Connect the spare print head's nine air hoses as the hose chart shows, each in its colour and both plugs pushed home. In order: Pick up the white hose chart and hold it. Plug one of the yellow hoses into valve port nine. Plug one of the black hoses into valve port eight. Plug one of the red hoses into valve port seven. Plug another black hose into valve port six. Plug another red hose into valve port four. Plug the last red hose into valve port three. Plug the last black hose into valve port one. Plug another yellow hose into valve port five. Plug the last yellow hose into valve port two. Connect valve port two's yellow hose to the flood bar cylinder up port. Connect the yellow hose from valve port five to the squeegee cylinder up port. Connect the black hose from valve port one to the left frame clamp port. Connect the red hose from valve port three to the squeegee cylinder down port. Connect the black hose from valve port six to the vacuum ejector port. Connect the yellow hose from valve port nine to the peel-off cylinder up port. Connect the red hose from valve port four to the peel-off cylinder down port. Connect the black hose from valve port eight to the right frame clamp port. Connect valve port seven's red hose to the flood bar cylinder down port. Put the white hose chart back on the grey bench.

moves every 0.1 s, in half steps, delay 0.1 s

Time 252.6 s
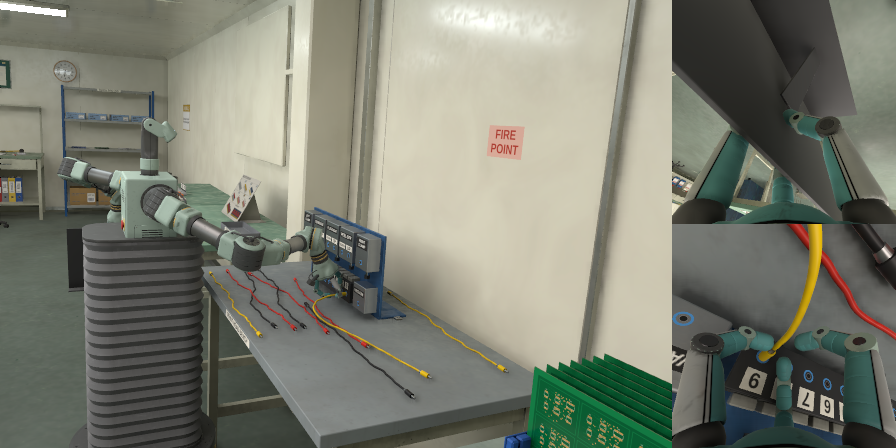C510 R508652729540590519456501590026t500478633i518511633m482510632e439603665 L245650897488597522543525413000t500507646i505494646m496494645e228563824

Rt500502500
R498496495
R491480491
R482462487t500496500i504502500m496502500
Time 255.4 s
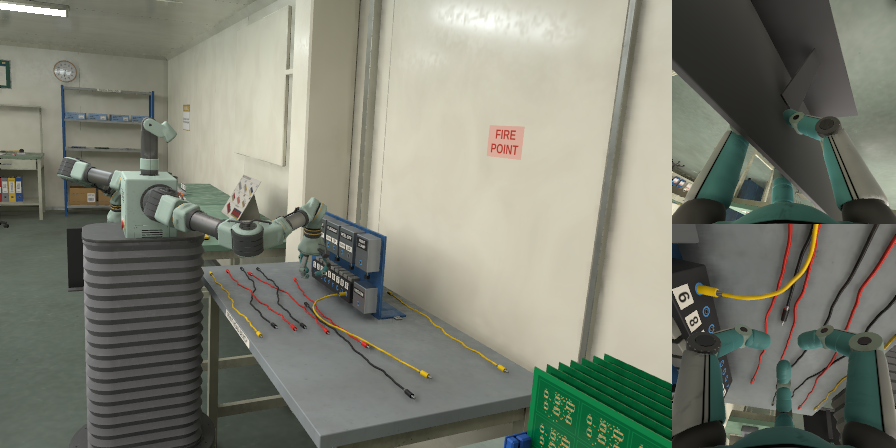C510 R485632719497599515401500484034t500475633i522513633m478512632e440590660 L245650897488597522543525413000t500507646i505494646m496494645e228563824

R495496496496462498500
R495496496498470499500
R495496496498480499500
R497498497
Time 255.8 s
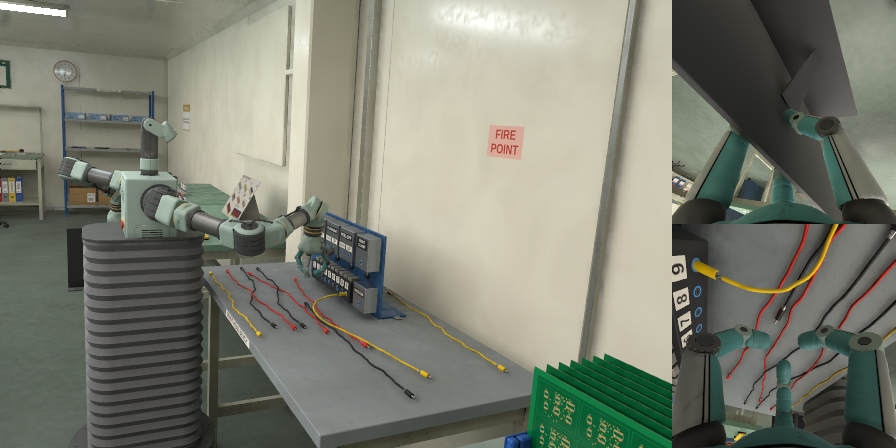C510 R484632718495599512407500463034t500475633i522513633m478512632e441590662 L245650897488597522543525413000t500507646i505494646m496494645e228563824

hold
hold
hold
hold
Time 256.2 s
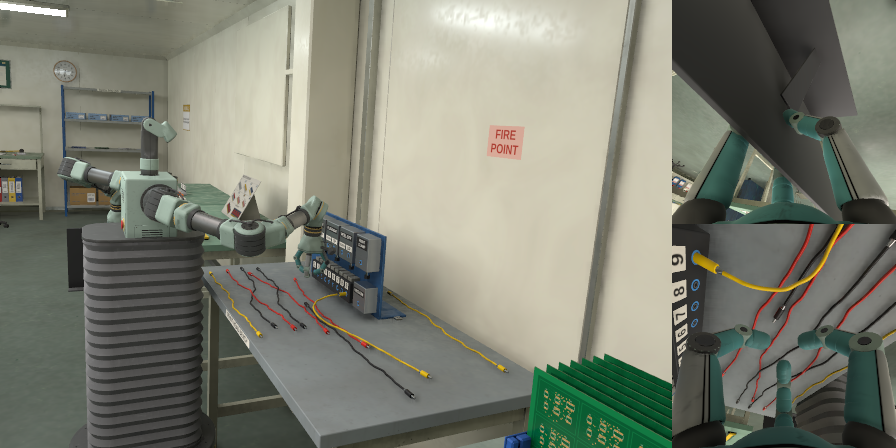C510 R484632718495599511408500461034t500475633i522513633m478512632e441590662 L245650897488597522543525413000t500507646i505494646m496494645e228563824

R501512503507502499500
R502528510515502496500
R504550520524504491500
R506568525532504488500
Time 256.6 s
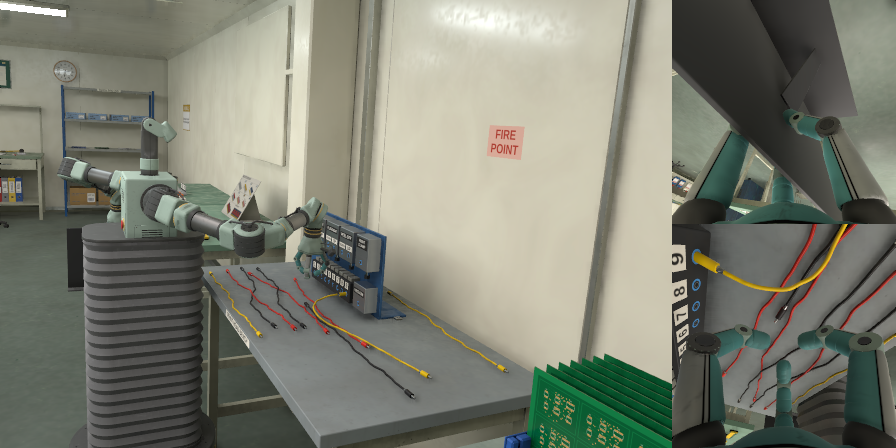C510 R484635720497599516408503462034t500475633i522513633m478512632e439594660 L245650897488597522543525413000t500507646i505494646m496494645e228563824

R507582527534504487500
R508588526532502488500e459584484
R505582518522502490500
R503568508
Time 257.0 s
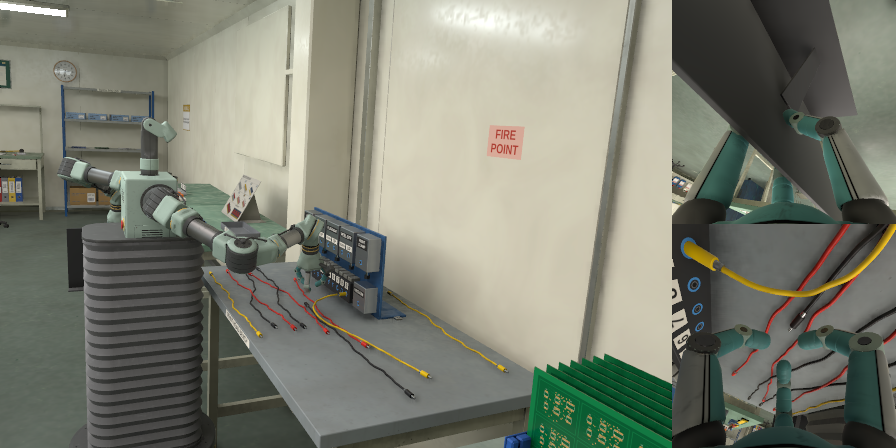C510 R486647725503595532408515465034t500475633i522513633m478512632e435604658 L245650897488597522543525413000t500507646i505494646m496494645e228563824

R499550502
R497536503
R491522516
R487510529
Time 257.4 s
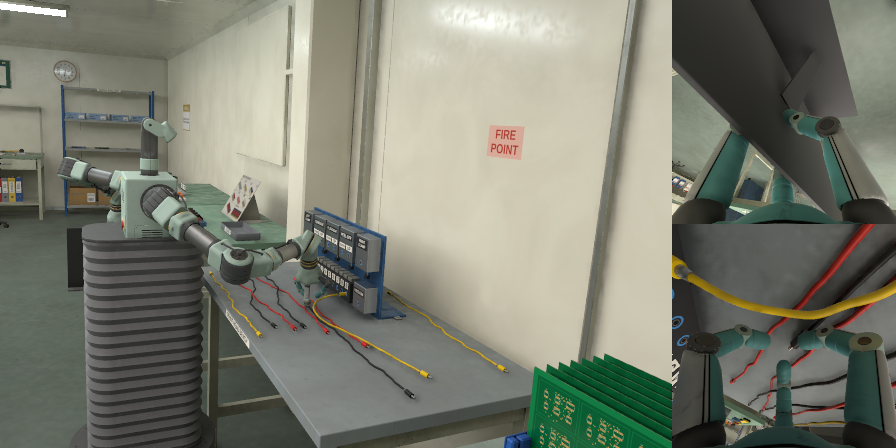C510 R486657727505593536408519466034t500475633i522513633m478512632e431612658 L245650897488597522543525413000t500507646i505494646m496494645e228563824

R483502538
R481502542
R480500544
R479500546i501501502
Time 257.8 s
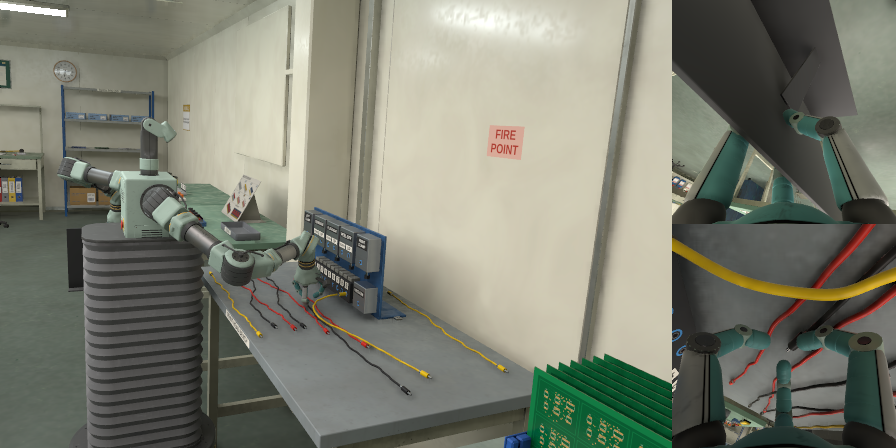C510 R484658733506593536408519466033t500475633i521512631m478512632e432613661 L245650897488597522543525413000t500507646i505494646m496494645e228563825

R480500544
R480498544i502501502
R481498542
R483492538
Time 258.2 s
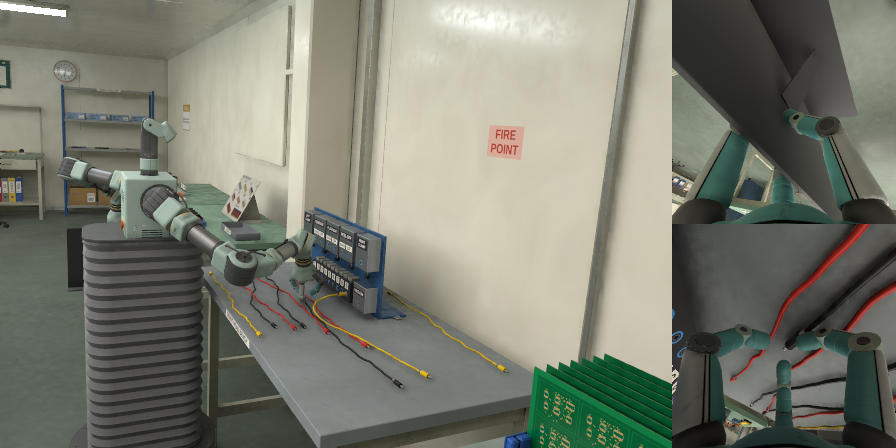C510 R480658742506593536408519466033t500475633i521512632m478512632e434615666 L245650897488597522543525413000t500507646i505494646m496494645e228563824

R489472526i502502502
R493448510499500502500
R496426489491500505500i500501500
R494414475481500509500i499499499
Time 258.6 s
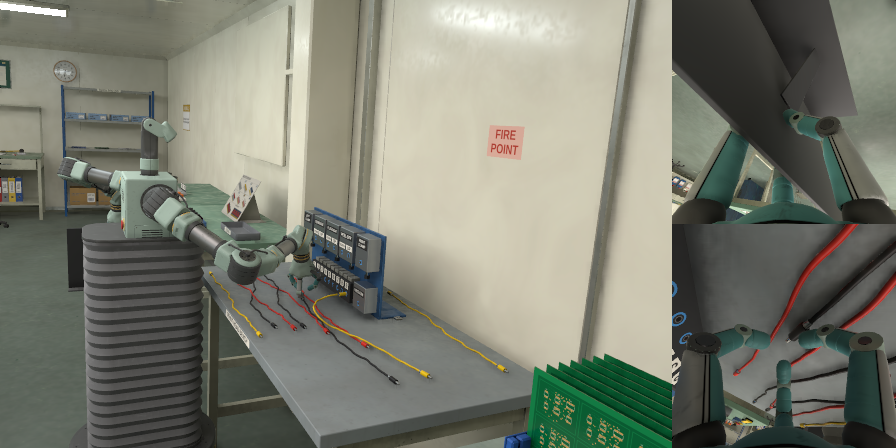C510 R478653746505593536408518466035t500475633i523513634m478512632e437611668 L245650897488597522542525413000t500507646i505494646m496494645e228563824

R494408464471500511500
R493408462467498514500
R494420464470498513500
R495438472475498511500
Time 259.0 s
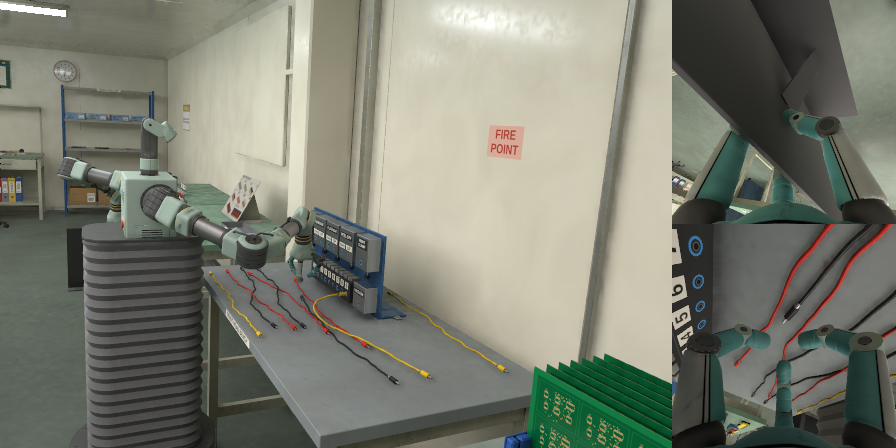C510 R477640741500597523407508464034t500475633i522513633m478512632e442600669 L245650897488597522543525413000t500507646i505494646m496494645e228563824

R497462481
hold
R499492493497500501500
hold
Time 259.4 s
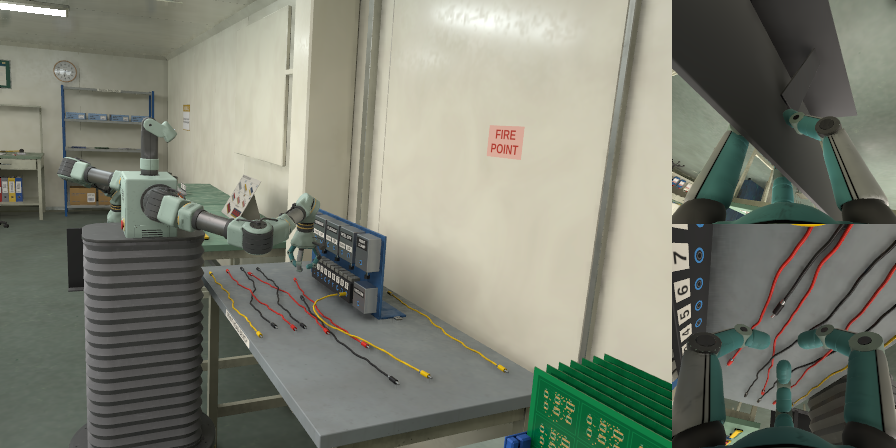C510 R476632738495599512407500463034t500475633i522512633m478512632e445591671 L245650897488597522543525413000t500507646i505494646m496494645e228563824

R499498497
hold
hold
hold
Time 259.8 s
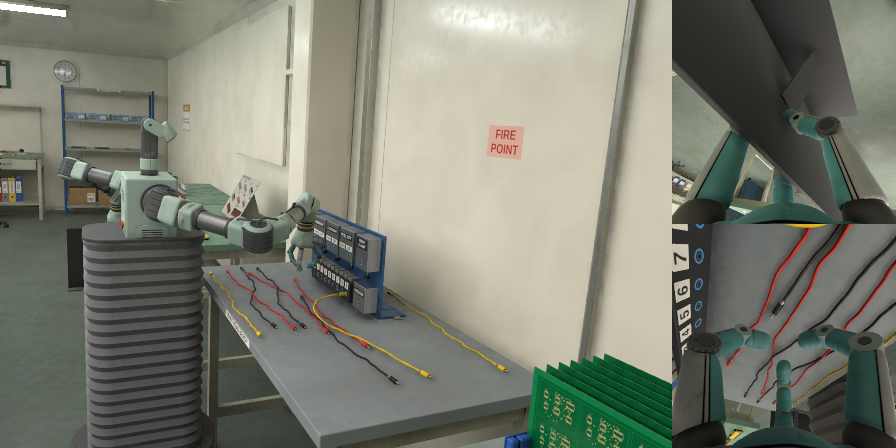C510 R476632738495599511407500463034t500475633i522512633m478512632e445590672 L245650897488597522543525413000t500507646i505494646m496494645e228563824

R499500497
hold
R499500497
hold
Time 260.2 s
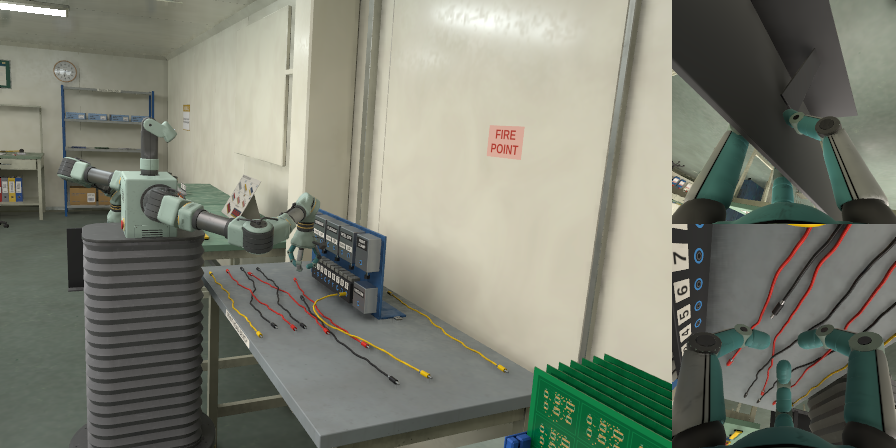C510 R476632738495599511407500463034t500475633i522512633m478512632e445590672 L245650897488597522543525413000t500507646i505494646m496494645e228563824

hold
R501518494498498499500t500501499i498499499m501500499
R504540491495496498500t500503498i495497497m505498498
R508570486491494496500t500501500i499500500m501500500
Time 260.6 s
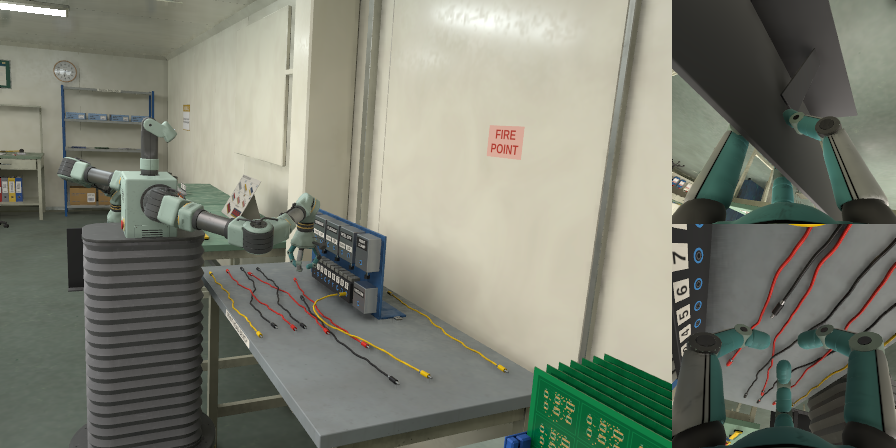C510 R476634738495599511407500462033t500475632i521512632m479512632e445592672 L245650897488597522543525413000t500507646i505494646m496494645e228563824

R511590485489494495500t500503499i496498498m504497498
R509606484490494493500t500502501i499500501m501499501
R508608486492494494500t500501500i498499500m502499500e482572511
R504592491t500504498i494497497m506497497e481566509
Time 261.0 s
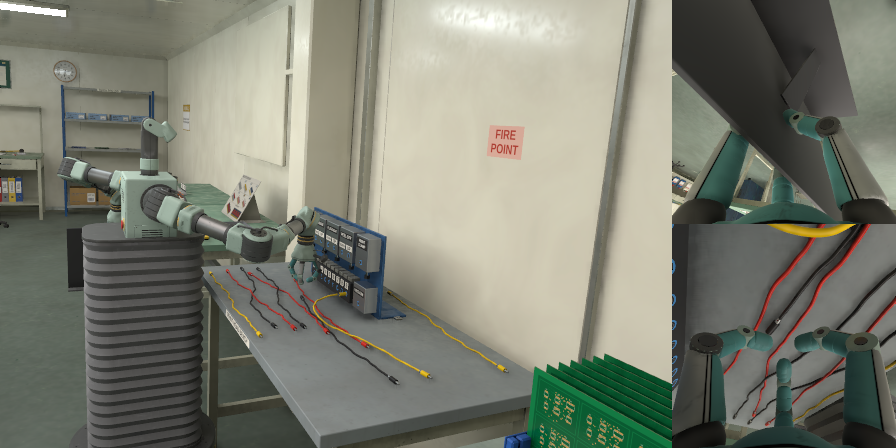C510 R478647736497600505409500460026t500478632i518510631m482510631e444599673 L245650897488597522543525413000t500507646i505494646m496494645e228563824

R501574494t500501500i499499500m501500500
R500552496t500503499i496498498m504498498
R499538497t500498502i503502503m497502503
R499522497
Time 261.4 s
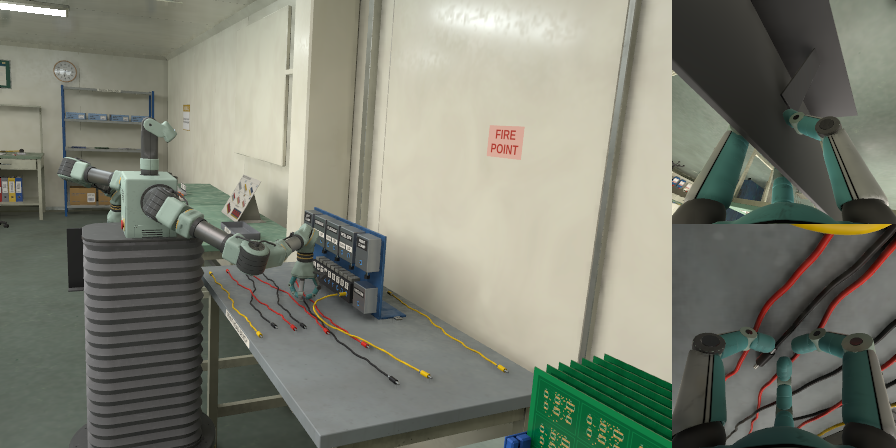C510 R478661735499600503409500458020t500480631i515509630m485509630e441609675 L245650897488597522543525413000t500507646i505494646m496494645e228563824

Rt500498501
Rt500503502i498498502m503498501
Rt500505501
Ri497498501
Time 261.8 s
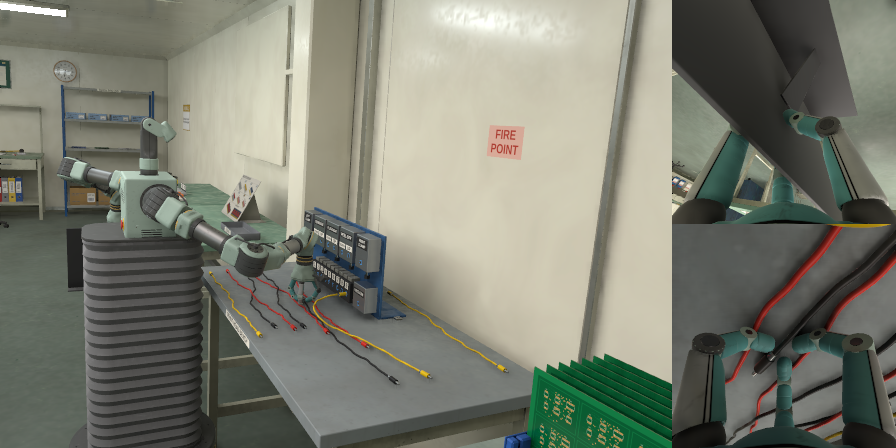C510 R479663735500600503409501458022t500481632i515509631m484510632e440610675 L245650897488597522543525413000t500507646i505494646m496494645e228563824

Rt500505500i496497500m504497500
Rt500504500m504497500
Rt500504500i497498501m504497500
Rt500502500i497498501m504498500
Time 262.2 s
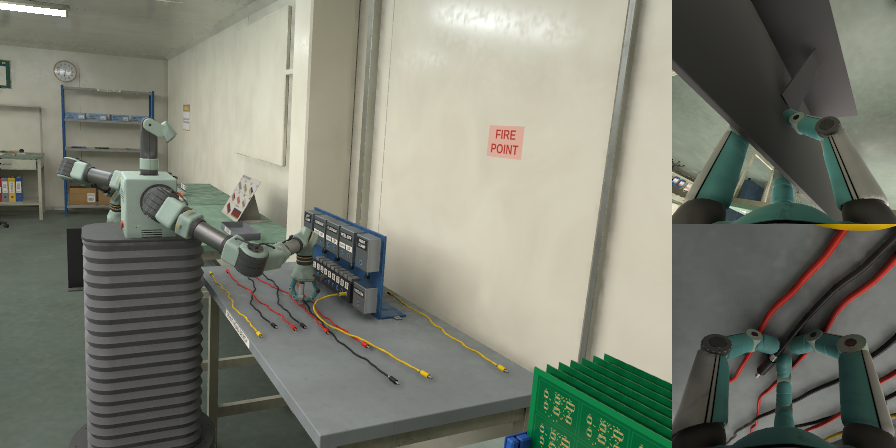C510 R479663735500600503409501458012t500486632i512507632m488507632e440610675 L245650897488597522543525413000t500507646i505494646m496494645e228563824

Rt500499500i496497500m504497500
Ri496497500m505497500
Ri496497500
Ri496498500m504497500
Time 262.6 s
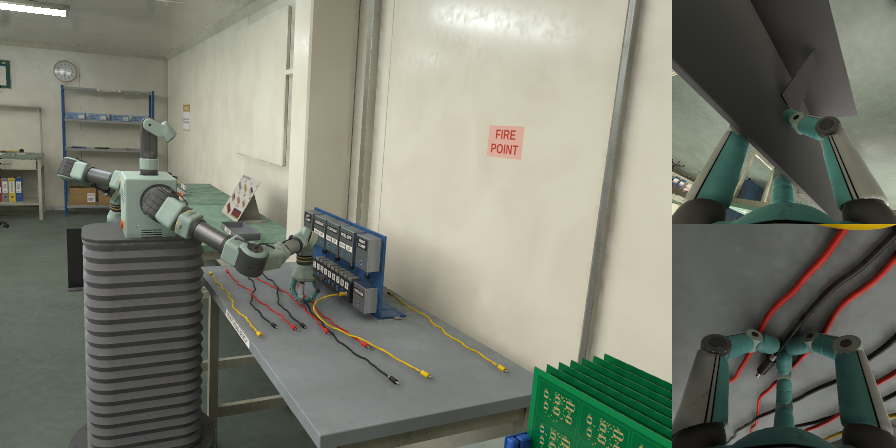C510 R479663735500600503409501458006t500485632i509505632m493505633e440610675 L245650897488597522543525413000t500507646i505494646m496494645e228563824

Ri496498500m504497500
Ri496498500m504497500
Ri496498500m504497500
Ri501500500m505497500
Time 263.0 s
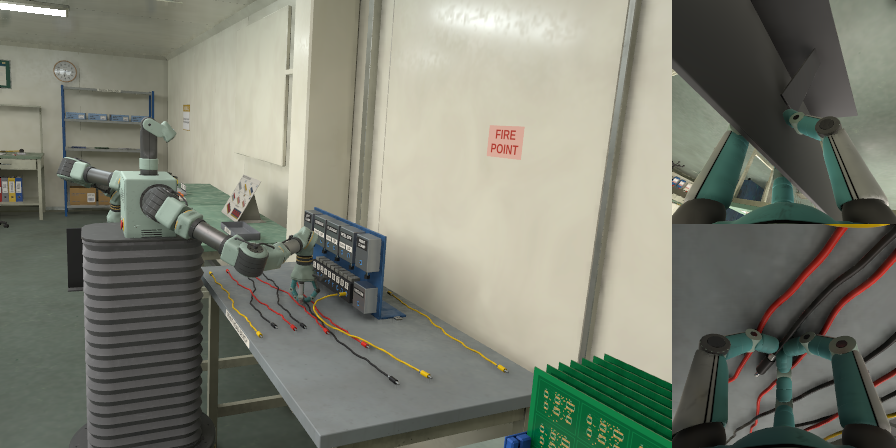C510 R478663735500600503409501458004t500484633i506504633m495503633e440610675 L245650897488597522543525413000t500507646i505494646m496494645e228563824

R500510496t500504498i496498497m504497497
Rt500507496i492496494m508495493
Rt500510494i489494491m511494490
Rt500509495
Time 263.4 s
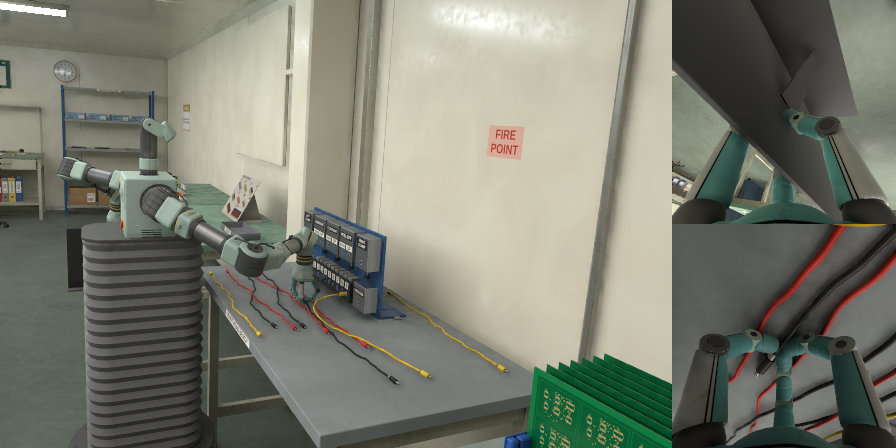C510 R479663735500600503409501458002t500485632i506504632m495503632e440610675 L245650897488597522543525413000t500507646i505494646m496494645e228563824

hold
R498506495m510494492
R498498495
R498490495
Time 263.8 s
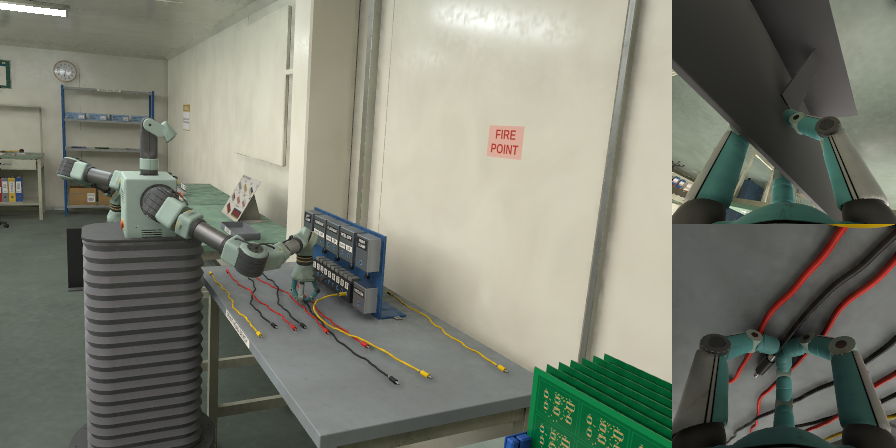C510 R479663735500600503409501458002t500486632i506504631m496502632e440610675 L245650897488597522543525413000t500507646i505494646m496494645e228563824

R499480493
R499470493t500507496i491494494m509495493
R500458491t500505498i494496497m506497496
R500450491t500504498i495497497m505497497
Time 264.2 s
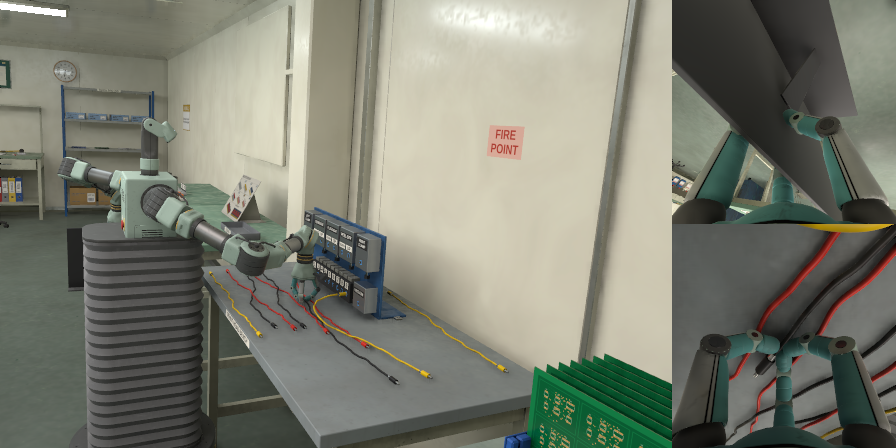C510 R479661735499600503409500458002t500486632i506504632m496503632e441608674 L245650897488597522542525413000t500507646i505494646m496494645e228563824

R504442486
R505442485
R502458486
R500476491
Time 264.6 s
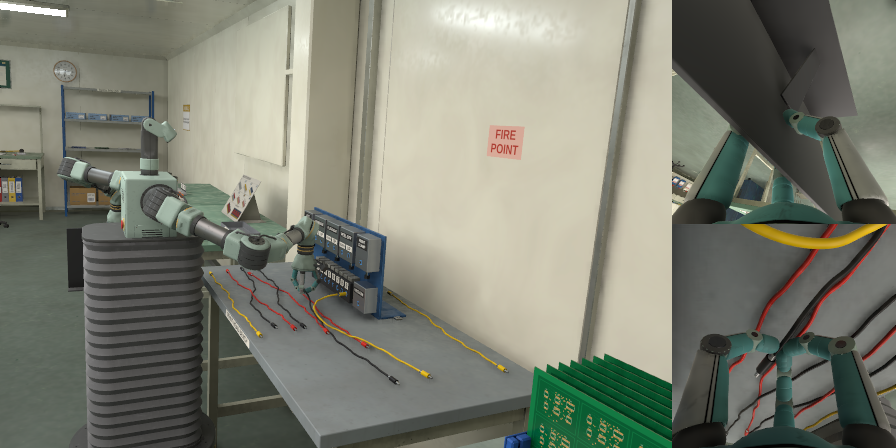C510 R479652733499600503409501458002t500485633i506504632m495503633e442603672 L245650897488597522543525413000t500507646i505494646m496494645e228563824

R500492496
hold
hold
hold
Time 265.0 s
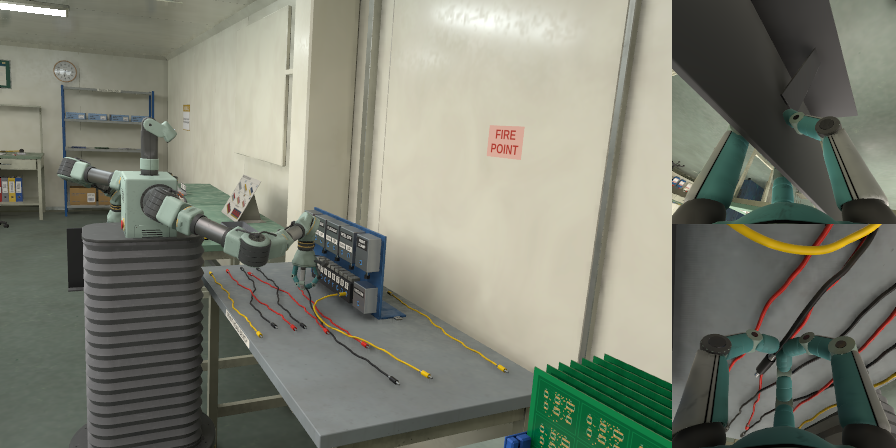C510 R479649732499600503409500458002t500485633i506504632m495503633e443601672 L245650897488597522543525413000t500507646i505494646m496494645e228563824

R500496496500508500500
R501496494500518500500
R501494492500528500500
R504494491500536500500
